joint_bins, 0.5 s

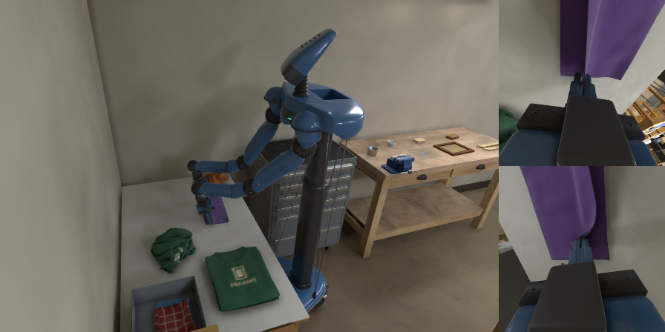R joints 16 23 67 9 -110 -105, 486 -299 27, -29 24 -92, 96 4 -29, 2. L joints -31 36 46 4 -100 -58, 487 -50 29, -30 10 -95, -96 -2 29, 6. Torso joints 749. Base. Camera 666 1447 1206, -23 -85 -48, -97 24 3

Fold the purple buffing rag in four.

128 131 123 128 130 128 9 128 129 127 128 129 128 10 128 128 128 128
